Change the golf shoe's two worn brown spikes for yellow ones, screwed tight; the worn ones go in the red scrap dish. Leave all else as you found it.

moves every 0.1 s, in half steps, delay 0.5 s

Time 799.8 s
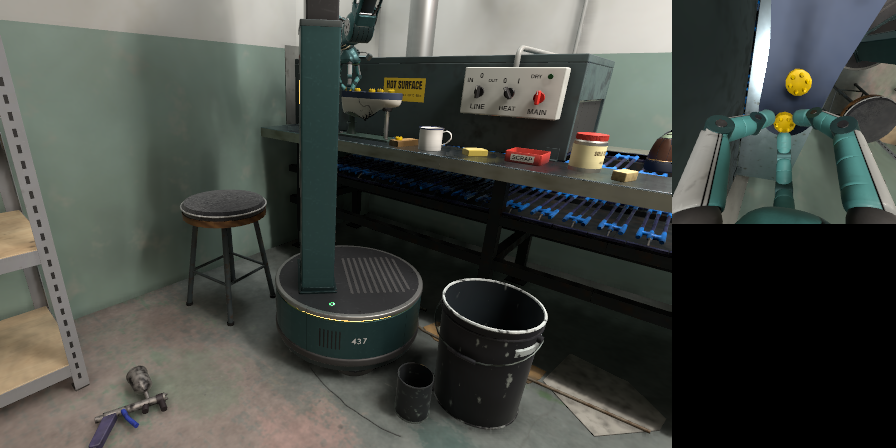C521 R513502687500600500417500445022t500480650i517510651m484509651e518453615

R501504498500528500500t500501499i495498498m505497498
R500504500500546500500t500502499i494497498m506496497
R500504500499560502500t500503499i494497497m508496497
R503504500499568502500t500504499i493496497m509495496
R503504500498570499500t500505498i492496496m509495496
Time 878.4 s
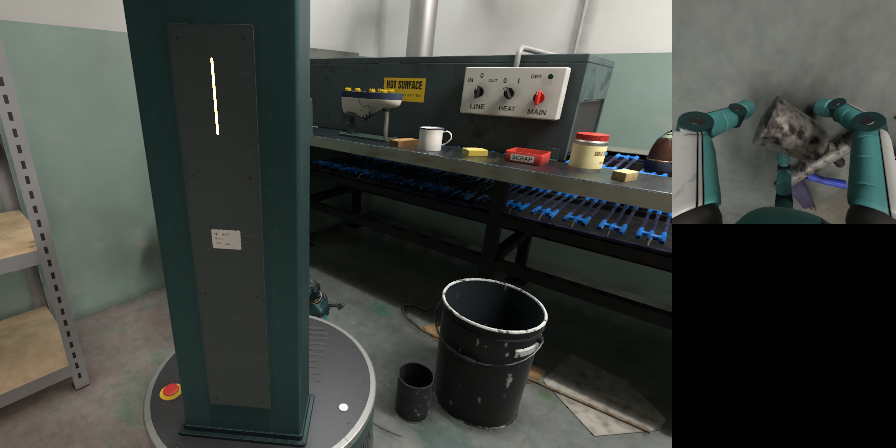C521 R487715546500600500447500415082t500451652i543525652m457525653e467630473

hold
R502502501
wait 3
R500484500
R500464500
R500446500
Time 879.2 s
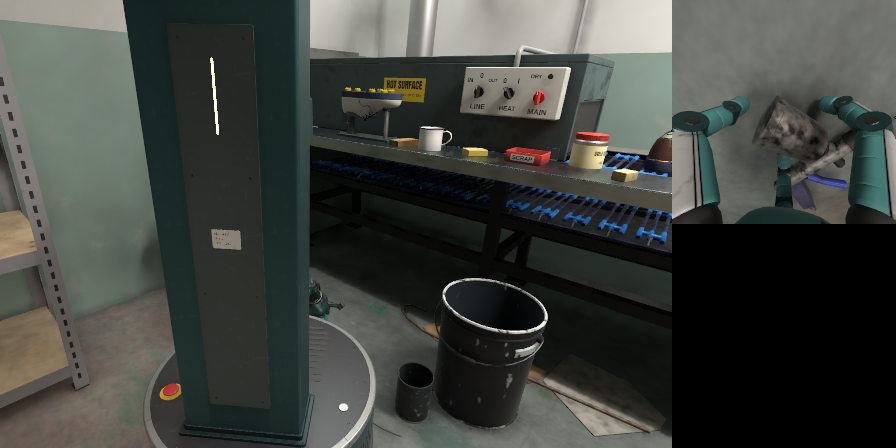C521 R487715546500600500447500415092t500446652i547527653m453527652e467630473

R500436500
R500422500
R500416500
R500420500
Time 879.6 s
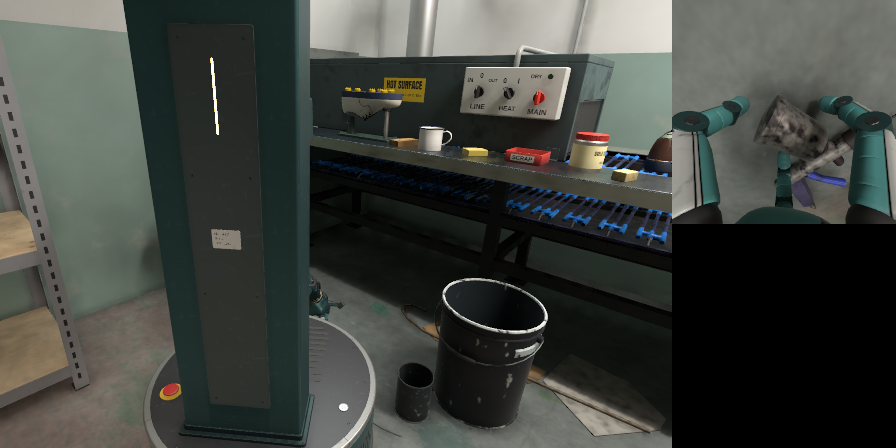C521 R487713547500600500447500415092t500446652i547527653m453527652e467630472

R500432500
R500448500
R500462500
R500478500
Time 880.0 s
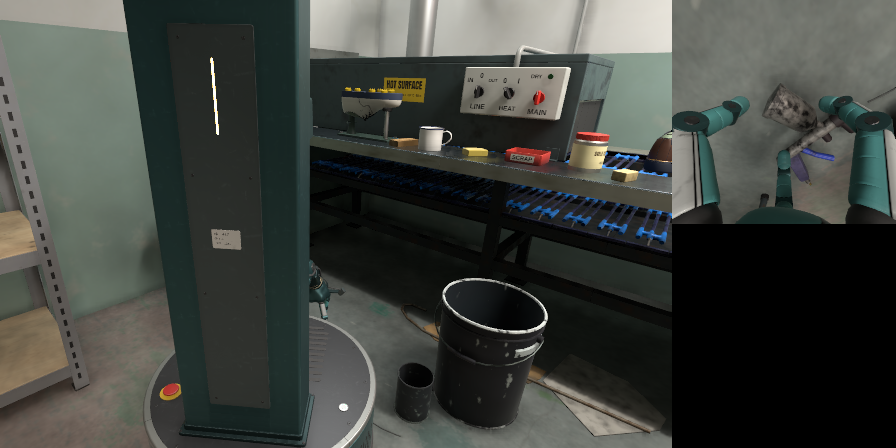C521 R487698546500600500447500415092t500446652i547527653m453527652e467631468

hold
hold
hold
hold
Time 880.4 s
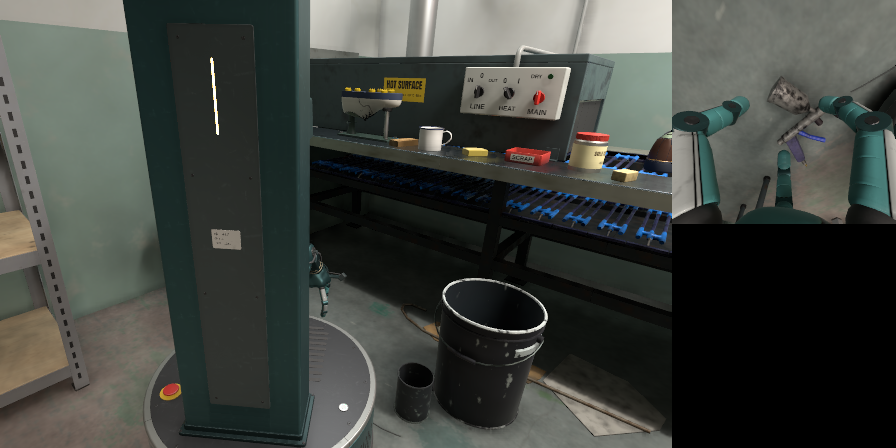C521 R487686546500600500447500415092t500446652i547527653m453527652e466631467

hold
hold
hold
hold
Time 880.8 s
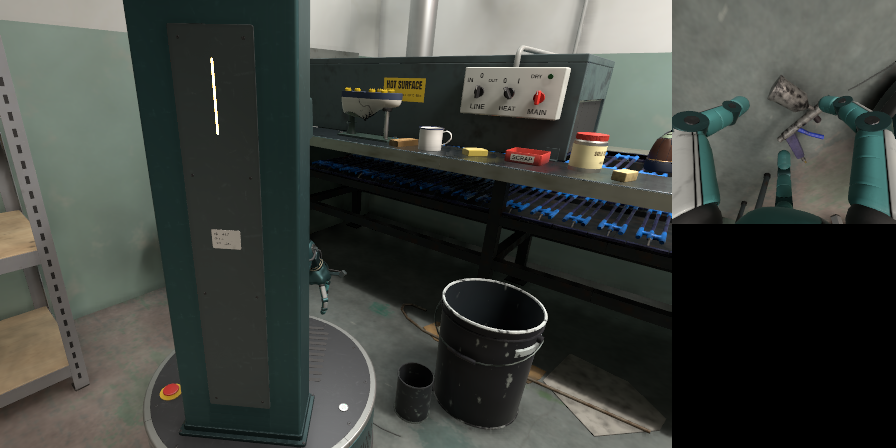C521 R487683546500600500447500415092t500446652i547527653m453527652e466631467

hold
hold
hold
hold
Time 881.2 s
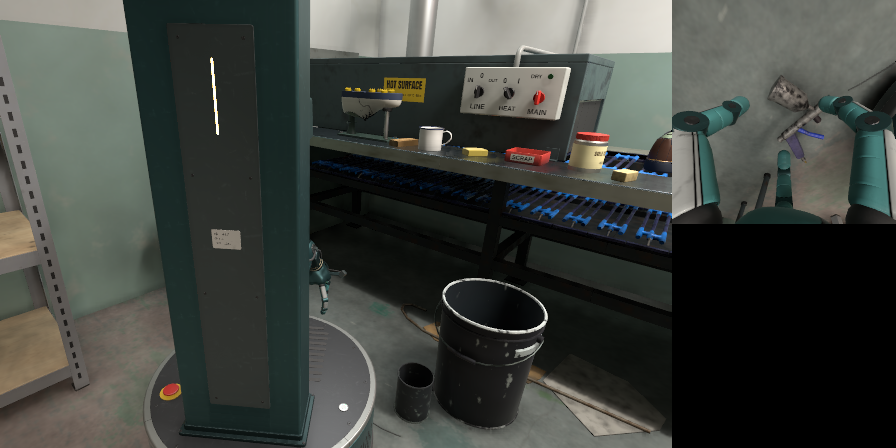C521 R487683546500600500447500415092t500446652i547527653m453527652e466631467

hold
hold
hold
hold
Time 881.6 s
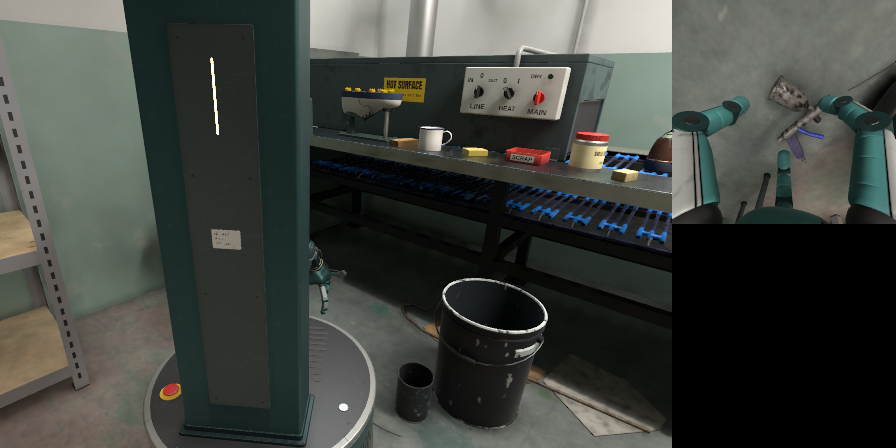C521 R487683546500600500447500415092t500446652i547527653m453527652e466631467

done
